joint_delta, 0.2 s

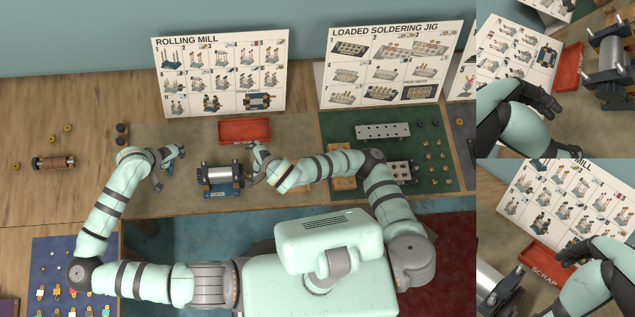R joints 73 15 -56 117 79 -131 143, 401 106 177, -1 30 -95, 100 4 1, 81, tips 12 -10 103, 18 88 104, 4 88 105. L joints 14 83 0 118 117 -73 4, 427 334 163, -1 0 -100, -69 73 0, 45, tips 13 -11 105, 18 -68 106, 3 -68 106. Torso joints 226. Base. Camera 15 183 1364, 32 -3 -95, -8 -100 1

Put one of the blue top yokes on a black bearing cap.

R484587528573558495457500t500500500i500500500m500500500 L537460465443554450380494t500493499i500505499m500502499 B500500500
